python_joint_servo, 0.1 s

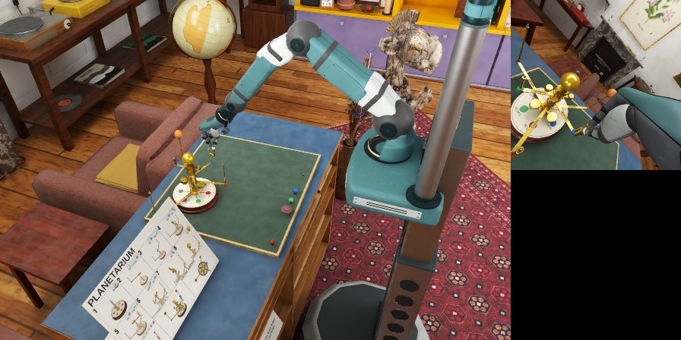R joints 5 49 96 -2 -7, 688 -48 232, 0 -7 -100, 100 0 0, 0, tips 15 40 124, 16 54 126, 6 43 75. Torso joints 863. Base. Camera 12 1090 1241, 30 -69 -66, -93 -37 -4
arm.servo_j([0.094, 0.849, 1.671, -0.029, -0.115])
arm.gripper.move(0.000)
arm.move_thumb(0.015, 0.040, 0.124)
arm.move_index(0.016, 0.054, 0.126)
arm.move_middle(0.006, 0.043, 0.075)
torso.move(0.863)
base.move(0.000, 0.000, 0.000)

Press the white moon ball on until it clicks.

arm.servo_j([0.094, 0.856, 1.669, -0.034, -0.115])
arm.move_thumb(0.016, 0.047, 0.122)
arm.move_index(0.018, 0.047, 0.124)
arm.move_middle(0.006, 0.043, 0.073)
